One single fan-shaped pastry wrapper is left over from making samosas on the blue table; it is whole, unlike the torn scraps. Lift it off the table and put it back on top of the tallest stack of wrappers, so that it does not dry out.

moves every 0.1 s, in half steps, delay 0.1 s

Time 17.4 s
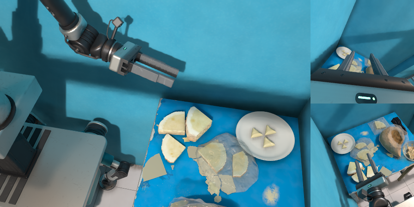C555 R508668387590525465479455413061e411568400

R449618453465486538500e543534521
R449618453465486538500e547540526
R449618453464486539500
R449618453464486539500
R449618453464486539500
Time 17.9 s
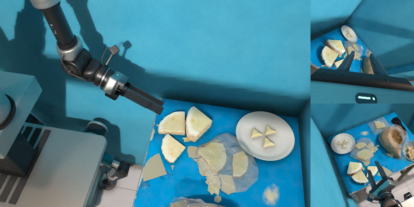C555 R498691378585540466502433426061e420575403

R449618453464486539500
R449618453465486538500
R450618451464486536500
R450618451464486536500e556590540
R449618453462486537500
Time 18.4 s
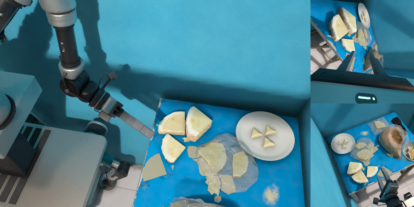C555 R488714368577552463527421445061e432588408

R451612456465486538500
R455602458467488534500
R466578467476490526500
hold
R491520490
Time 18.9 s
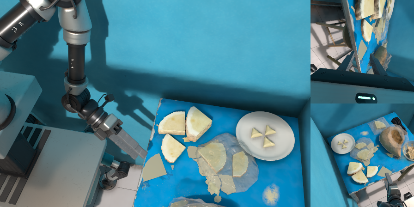C555 R480734361568559457549420466061e441606415

hold
R499502498
hold
hold
R508510497500492500500
R519528489500480500500
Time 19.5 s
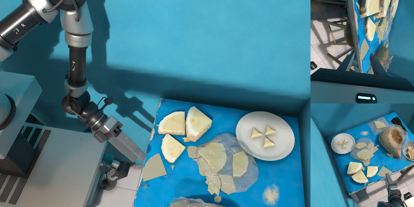C555 R479735360567560457550420467061e442608416

R527542482500470500500e543562474
R528550481500466500500
R523548487500468500500
R516544492500472500500
R509538496501480502500
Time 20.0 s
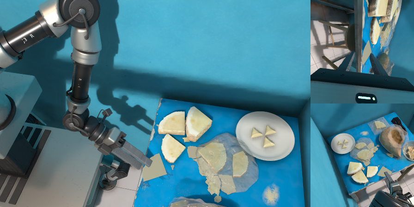C555 R484743357574560469555420477061e448619411

R503532498
R502522499500494500500
hold
R496506501
R489506502
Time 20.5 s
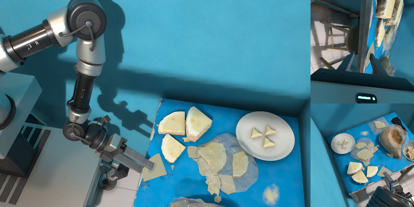C555 R484747356576559475557420482061e452626408

R481506503
R470506506
R464506507
R462506508e498508511
R468502507e496504512
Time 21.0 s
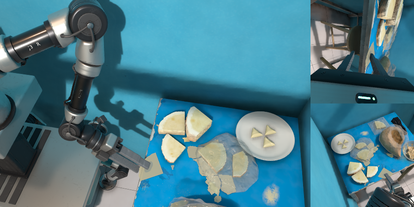C555 R481747357577559475556419482062e452628409

R479494505e494496509
R493486500498500494500e497506509
R505478497494500480500e498534516
R511472495490500468500e497566521
R516470494488500460500
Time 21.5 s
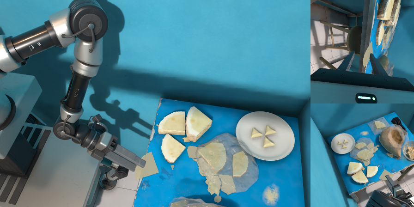C555 R478745358579555474552416483061e451630411

R514472495490500463500
R508482497492500474500
hold
hold
hold
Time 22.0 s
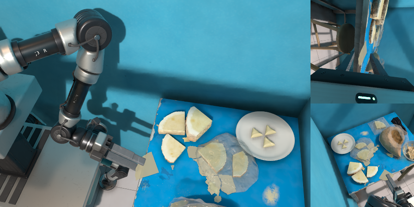C555 R480741357588538471536407488061e451642414

R500500500500500500500
hold
R500500500500500500460
R500500500500500500460
R500500500500500500460
R500500500500500500465
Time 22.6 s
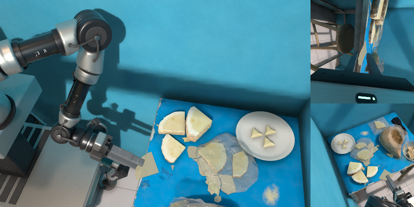C555 R480741357588537471535407488024e451642414

hold
hold
hold
R499492503
R502472503
R507446507501496504500
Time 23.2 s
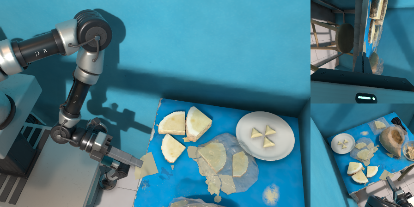C555 R480741357588537471535407489002e451642414

R516424513501490504500e486408507
R533412528500484507500e476378507
R551408543501480509500e463358506
R569412560501478509500e452350504
R583422570501478512500e443356497
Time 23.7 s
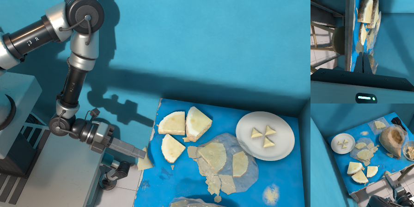C555 R484728361589540477539408491002e448624415

R593436577501476512500e444374492
R601450582501476512500e448394487
R606462583501476512500e459420482
R612472584501476512500e471440481
R614480583501476512500e483458478
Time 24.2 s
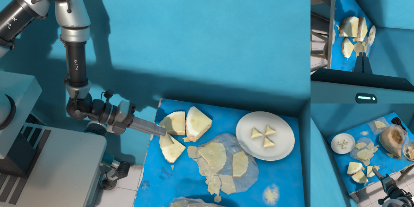C555 R502715375588547491547412496002e438600414

R616490579501476512500e495476479
R617498573501476512500e508492476
R619504569501476512500
R612510559501480509500
R602516547500484507500
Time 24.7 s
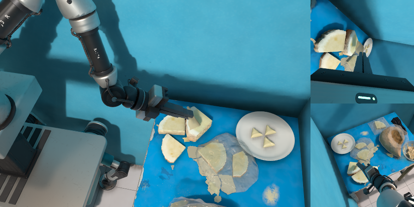C555 R525713390584553505553415504002e437596410

R574514532
R546510518
hold
hold
hold
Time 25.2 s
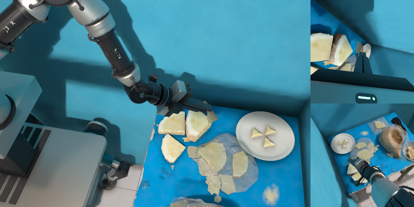C555 R540716396582556511556417507002e441599406

hold
hold
hold
R496518501
R488536501e510528515
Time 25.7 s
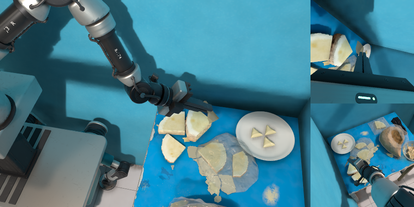C555 R540716396582556511555417507002e441599406

R476546500
R463544496
R454532492
R450524490
R450516490
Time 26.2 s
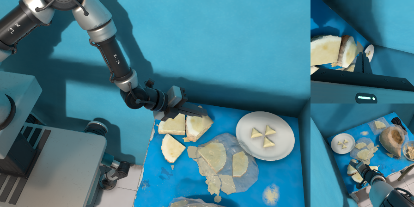C555 R535723395582556511555417507002e443604409

R457510493
R471504496e496498508
Re496500508
hold
hold
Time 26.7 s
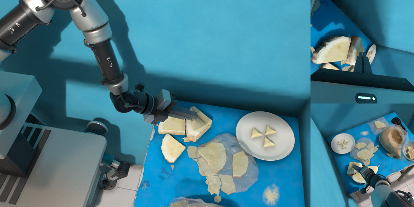C555 R528725394582556511555417507002e443604410

hold
R500500500
R500500500500500500534
hold
hold
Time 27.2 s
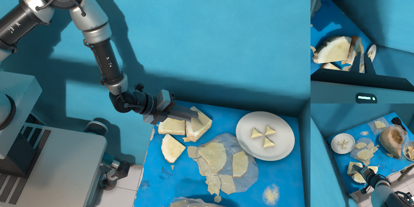C555 R527725394582556511555417507025e442604410

hold
R497500499
R484500498
R468498495
R448492491
R433482490
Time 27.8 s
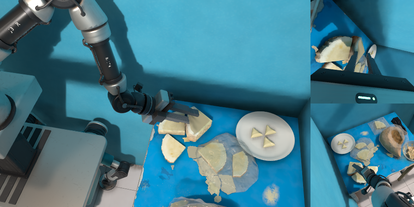C555 R526725394582556511555417507036e442604410

R419466487e472458505
R409452487e462446501
R413440486e454436497
R423438489e453434491
R448454491e466450492
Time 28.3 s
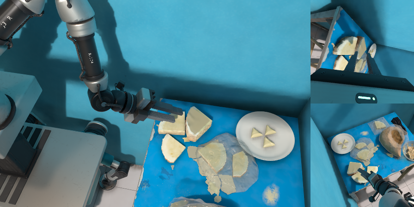C555 R510718392582556511555417507036e437596411

Re479472495
hold
hold
hold
hold
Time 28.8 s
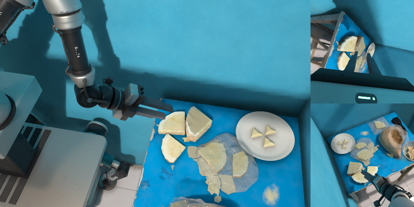C555 R504712391582556511555417508036e432589410

hold
hold
R500500500
hold
hold
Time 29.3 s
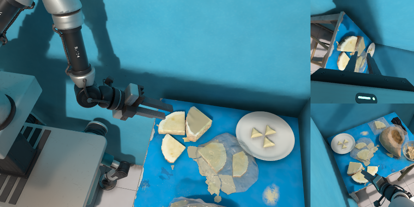C555 R504712391582556511555417507036e432589410

hold
hold
hold
hold
hold
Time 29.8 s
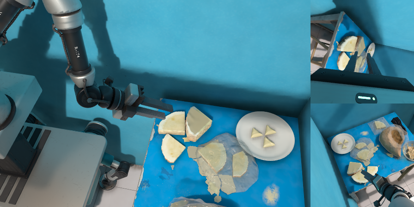C555 R504712391582556511555417507036e432589410

done
